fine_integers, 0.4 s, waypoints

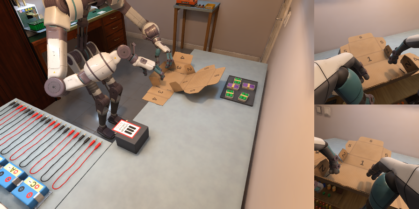R 594 -72 898, 14 37 -92, 99 -1 14, 112, tips 21 -8 153, 30 124 155, 6 124 155. L 592 65 901, 13 -38 -91, -99 1 -14, 45, tips 21 -25 153, 29 -90 155, 6 -90 155. Base. Camera 1125 -1014 1582, -36 66 -66, 88 47 -1
59388,-7167,89776,-20483,-20840,-5517,11181,2137,-831,15309,2987,12404,15469,608,12374,15467,59186,6533,90112,20178,-20997,5551,4507,2127,-2490,15336,2933,-9038,15508,601,-9034,15482,0,0,0

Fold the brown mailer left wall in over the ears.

58663,-7044,92763,-20524,-20823,-5532,11177,2120,-854,15290,2978,12463,15472,615,12400,15465,58566,6668,94067,20116,-21097,5433,4567,2132,-2503,15337,2929,-9063,15511,605,-9044,15478,2,-3,-3
